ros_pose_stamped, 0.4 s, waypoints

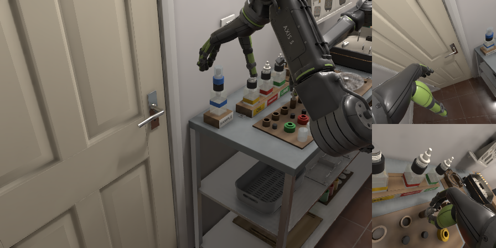R 465 -277 86, -1 0 -100, 48 -88 -1, 20, tips 15 31 124, 24 66 125, 6 65 125, -10 40 65, -21 39 59. L 462 339 442, 0 0 -100, -100 0 0, 96, tips 15 12 123, 21 -106 124, 4 -106 125, -13 -107 122, -28 -104 102. Base. Camera 104 1101 831, 45 -71 -54, -85 -52 -4
right_pose: {position: {x: 0.4649, y: -0.2767, z: 0.0860}, orientation: {x: -0.969, y: -0.246, z: 0.005, w: 0.002}}
right_gripper: {position: 0.0197}
right_thumb: {thumb_x: 0.0154, thumb_y: 0.0309, thumb_z: 0.1240}
right_index: {index_x: 0.0236, index_y: 0.0661, index_z: 0.1252}
right_middle: {middle_x: 0.0063, middle_y: 0.0650, middle_z: 0.1250}
right_ring: {ring_x: -0.0099, ring_y: 0.0402, ring_z: 0.0648}
right_little: {little_x: -0.0211, little_y: 0.0394, little_z: 0.0588}
left_pose: {position: {x: 0.4624, y: 0.3387, z: 0.4422}, orientation: {x: 0.708, y: -0.707, z: 0.000, w: 0.003}}
left_gripper: {position: 0.0960}
left_thumb: {thumb_x: 0.0150, thumb_y: 0.0120, thumb_z: 0.1231}
left_index: {index_x: 0.0211, index_y: -0.1056, index_z: 0.1242}
left_middle: {middle_x: 0.0040, middle_y: -0.1062, middle_z: 0.1253}
left_ring: {ring_x: -0.0125, ring_y: -0.1069, ring_z: 0.1215}
left_little: {little_x: -0.0281, little_y: -0.1044, little_z: 0.1022}
base: {forward: 0.0000, left: 0.0000, turn_left: 0.000}

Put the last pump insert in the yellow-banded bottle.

right_pose: {position: {x: 0.4651, y: -0.2772, z: 0.0857}, orientation: {x: -0.969, y: -0.246, z: 0.004, w: 0.002}}
right_gripper: {position: 0.0130}
right_thumb: {thumb_x: 0.0155, thumb_y: 0.0337, thumb_z: 0.1246}
right_index: {index_x: 0.0232, index_y: 0.0631, index_z: 0.1250}
right_middle: {middle_x: 0.0062, middle_y: 0.0615, middle_z: 0.1254}
right_ring: {ring_x: -0.0099, ring_y: 0.0401, ring_z: 0.0658}
right_little: {little_x: -0.0215, little_y: 0.0393, little_z: 0.0596}
left_pose: {position: {x: 0.4626, y: 0.3384, z: 0.4422}, orientation: {x: 0.708, y: -0.707, z: 0.000, w: 0.003}}
base: {forward: -0.0002, left: -0.0001, turn_left: 0.000}
